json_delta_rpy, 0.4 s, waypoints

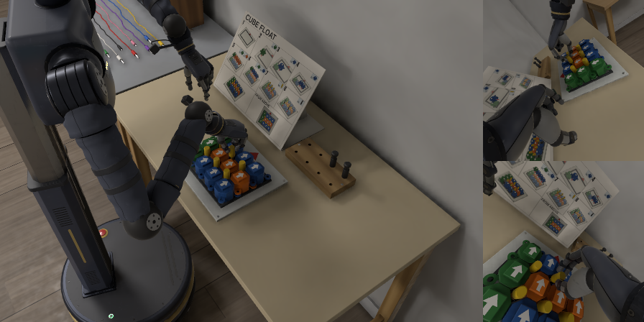R 430 -108 94, 2 -1 -100, 95 31 1, 11, tips 15 34 124, 24 60 125, 6 60 125, -10 43 56, -22 42 51. L 385 138 128, 0 0 -100, -50 86 0, 41, tips 15 -8 125, 15 -85 125, 6 -43 74, -10 -40 66, -21 -39 60. Camera 187 -1048 1089, 19 65 -74, 96 -28 0

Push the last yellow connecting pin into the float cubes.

{"right": {"position": {"x": -0.6, "y": 0.2, "z": -17.3}, "rotation": {"roll": 0.0, "pitch": -0.2, "yaw": 0.0}, "grip": 0.00, "thumb": {"thumb_x": 0.9, "thumb_y": 10.7, "thumb_z": -3.1}, "index": {"index_x": -1.4, "index_y": -5.3, "index_z": -1.6}, "middle": {"middle_x": -0.2, "middle_y": -5.0, "middle_z": -2.1}, "ring": {"ring_x": -0.1, "ring_y": 0.3, "ring_z": -0.2}, "little": {"little_x": 0.6, "little_y": -0.8, "little_z": 0.3}}, "left": {"position": {"x": -0.1, "y": -0.1, "z": 0.0}, "thumb": {"thumb_x": -0.1, "thumb_y": -0.5, "thumb_z": 0.0}, "index": {"index_x": 0.0, "index_y": 0.3, "index_z": 0.0}, "middle": {"middle_x": 0.0, "middle_y": 0.0, "middle_z": 0.1}, "ring": {"ring_x": 0.0, "ring_y": 0.0, "ring_z": -0.6}, "little": {"little_x": 0.2, "little_y": 0.0, "little_z": 0.0}}}
